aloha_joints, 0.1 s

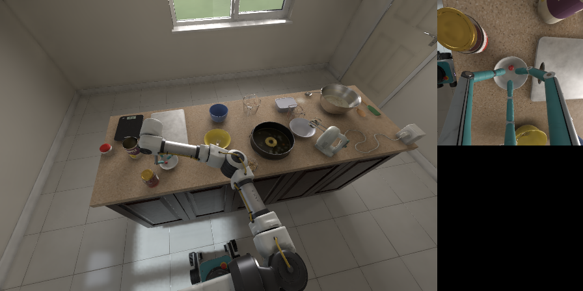R joints 91 0 -73 76 76 -100 103, 659 148 991, 13 7 -99, 85 -52 8, 26, tips 0 -20 199, 17 10 200, -16 9 199. Torso joints 305. Base. Head -15 55. Camera 111 -20 1819, 55 -15 -82, -26 -97 0
[1.585, 0.004, -1.268, 1.319, 1.322, -1.741, 1.802, 0.15, 0.000, -0.020, 0.199, 0.017, 0.010, 0.200, -0.016, 0.009, 0.199, 0.305, 0.000, 0.000, 0.000, -0.263, 0.960]

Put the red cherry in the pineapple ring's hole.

[1.554, -0.005, -1.304, 1.293, 1.304, -1.697, 1.788, 0.15, 0.000, -0.019, 0.199, 0.018, 0.010, 0.199, -0.017, 0.010, 0.199, 0.305, 0.000, 0.000, 0.000, -0.263, 0.960]
